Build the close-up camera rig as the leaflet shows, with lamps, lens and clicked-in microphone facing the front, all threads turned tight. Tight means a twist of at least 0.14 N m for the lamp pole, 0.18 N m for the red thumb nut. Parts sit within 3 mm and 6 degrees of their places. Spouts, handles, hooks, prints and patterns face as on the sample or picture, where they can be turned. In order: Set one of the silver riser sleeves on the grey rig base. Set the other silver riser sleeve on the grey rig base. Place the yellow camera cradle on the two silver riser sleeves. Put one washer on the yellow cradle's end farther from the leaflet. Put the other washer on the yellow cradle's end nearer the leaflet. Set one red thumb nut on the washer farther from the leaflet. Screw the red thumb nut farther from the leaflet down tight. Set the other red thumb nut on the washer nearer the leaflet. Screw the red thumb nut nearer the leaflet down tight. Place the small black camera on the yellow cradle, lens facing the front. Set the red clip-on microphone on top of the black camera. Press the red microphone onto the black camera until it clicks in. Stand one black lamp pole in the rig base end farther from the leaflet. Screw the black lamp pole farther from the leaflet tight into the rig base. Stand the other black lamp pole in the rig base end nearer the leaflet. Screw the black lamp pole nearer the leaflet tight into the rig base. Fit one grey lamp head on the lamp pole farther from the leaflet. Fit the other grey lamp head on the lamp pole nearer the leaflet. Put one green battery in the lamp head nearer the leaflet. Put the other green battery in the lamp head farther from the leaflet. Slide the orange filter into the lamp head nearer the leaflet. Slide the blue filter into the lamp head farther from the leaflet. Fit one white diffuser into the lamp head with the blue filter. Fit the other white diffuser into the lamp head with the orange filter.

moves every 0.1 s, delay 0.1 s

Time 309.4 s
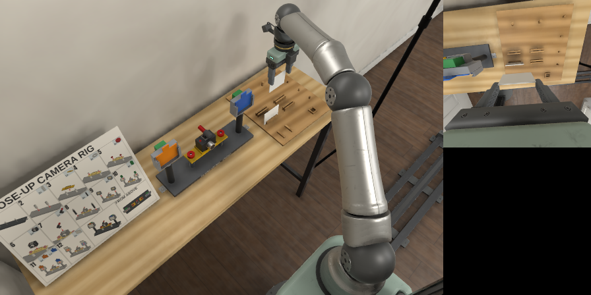C555 R549705468503600497574500567078e574639383

R471466478500499501500
R470466477501499501500
R470466477501500501500
R470469477501500501500
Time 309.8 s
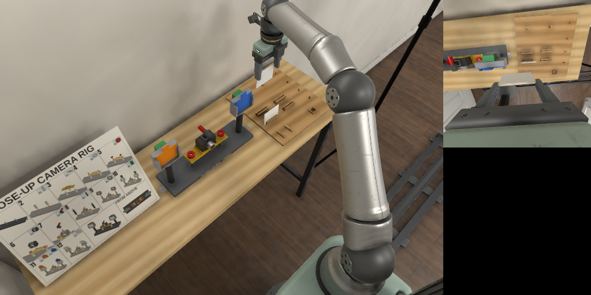C555 R536690458502600499574500567078e570631375

R468482476501499501500
R469499476
R480522485500500501500
R492538494
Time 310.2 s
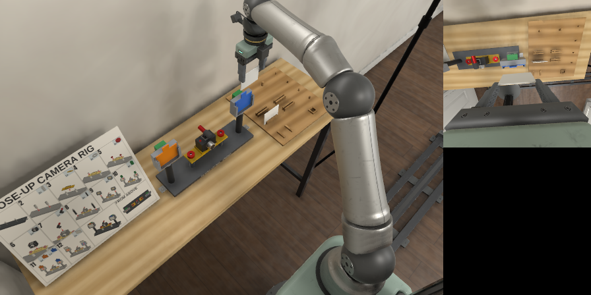C555 R524689448501600500574499568078e566627369

R498537498
R499526500
R500513500
hold
